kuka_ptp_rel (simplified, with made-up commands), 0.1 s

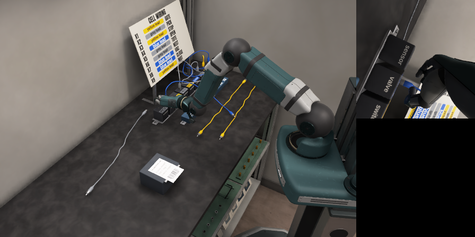R joints 36 61 98 -59 -74, 608 -435 95, 27 -91 -31, 96 25 11, 17, tips 17 24 106, 17 70 108, 6 43 73. Torso joints 730. Base. Camera 404 854 1027, 9 -77 -63, -99 -11 0

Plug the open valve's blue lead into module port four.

PTP_REL {A1 -0.73, A2 -3.29, A3 3.96, A4 -0.68, A5 0.02}
GRIP(17.3)
SET_middle({middle_x 0.0, middle_y 0.0, middle_z 1.0})
